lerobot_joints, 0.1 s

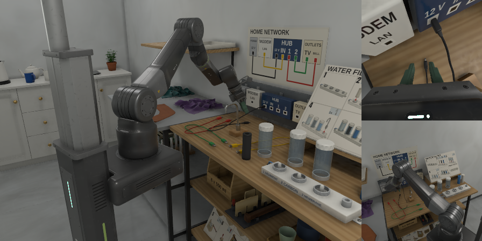R joints -12 65 61 -31 42 72, 784 16 876, 33 -28 -90, -64 -77 0, 34. Torso joints 494. Base. Camera -503 -806 1344, 66 68 -33, 71 -71 -3
{"j1.pos": -11.7, "j2.pos": 64.9, "j3.pos": 60.9, "j4.pos": -30.7, "j5.pos": 41.9, "j6.pos": 72.3, "grip.pos": 31, "t1.pos": 494.5, "forward.pos": 0.0, "left.pos": 0.0, "turn_left.pos": 0.0}

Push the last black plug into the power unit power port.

{"j1.pos": -11.3, "j2.pos": 67.6, "j3.pos": 62.3, "j4.pos": -33.3, "j5.pos": 38.1, "j6.pos": 75.3, "grip.pos": 31, "t1.pos": 494.5, "forward.pos": 0.2, "left.pos": 0.0, "turn_left.pos": 0.0}
